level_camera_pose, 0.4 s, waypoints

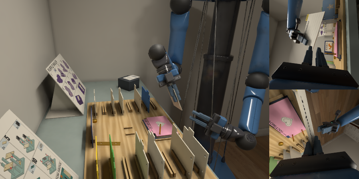R 187 323 737, 38 83 -41, 92 -37 12, 7. L 260 388 704, -88 -31 36, -39 91 -16, 16. Base. Camera 489, 0 36 93, 100 -1 0
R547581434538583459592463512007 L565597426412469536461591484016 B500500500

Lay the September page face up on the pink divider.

R543566408568561459572435522000 L564585415424461551443578475016
